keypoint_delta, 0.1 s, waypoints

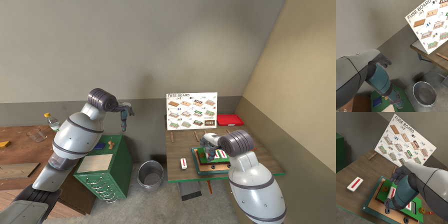R 221 566 370, 0 100 -2, -7 2 100, 63, tips 22 16 153, 34 100 155, 9 100 155. L -251 473 531, 0 100 0, -8 0 -100, 119, tips 21 13 152, 30 -130 154, 6 -130 154. Base. Camera 683, 0 61 80, 100 0 0

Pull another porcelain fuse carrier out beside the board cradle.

R569493507501500495500501504t500500500i500501500m500500500 L500499500499500500499501500 B500500500
